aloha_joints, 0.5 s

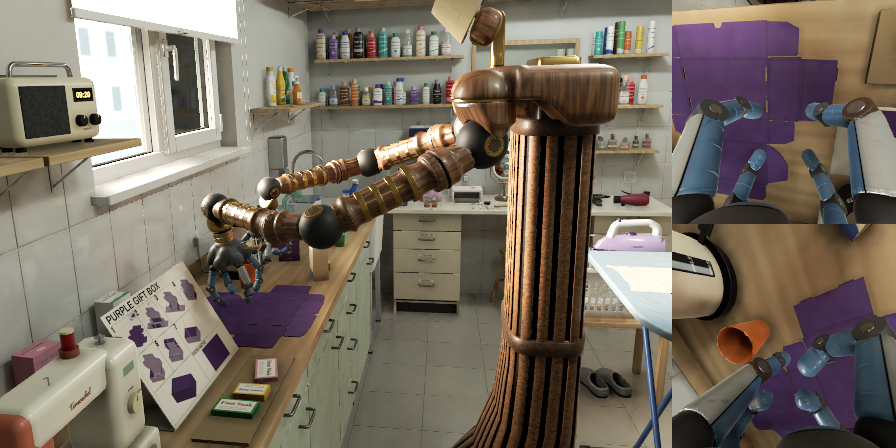R joints 36 72 -92 79 59 -84 -65, 824 -236 1000, 17 -15 -97, -35 91 -21, 14, tips 0 0 179, 34 0 132, 0 34 132, -34 0 132. L joints 27 65 -75 67 72 -94 -7, 786 136 1010, -14 -14 -98, -72 70 0, 89, tips 0 54 179, 54 0 179, 0 -54 179, -54 0 179. Torso joints 493. Base. Camera 176 1763 1631, 18 -96 -23, -98 -18 -3
[0.470, 1.130, -1.308, 1.176, 1.258, -1.648, -0.127, 0.46, 0.000, 0.054, 0.179, 0.054, 0.000, 0.179, 0.000, -0.054, 0.179, -0.054, 0.000, 0.179, 0.620, 1.257, -1.613, 1.386, 1.029, -1.460, -1.140, 0.07, 0.000, 0.000, 0.179, 0.034, 0.000, 0.132, 0.000, 0.034, 0.132, -0.034, 0.000, 0.132, 0.493, 0.000, 0.000, 0.000]

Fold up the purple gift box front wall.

[0.472, 1.133, -1.306, 1.183, 1.260, -1.653, -0.122, 0.46, 0.000, 0.055, 0.178, 0.054, 0.000, 0.178, 0.000, -0.054, 0.178, -0.054, 0.000, 0.178, 0.623, 1.259, -1.608, 1.392, 1.030, -1.466, -1.140, 0.07, 0.000, 0.000, 0.179, 0.034, 0.000, 0.133, 0.000, 0.034, 0.132, -0.034, 0.000, 0.132, 0.443, 0.000, 0.000, 0.000]
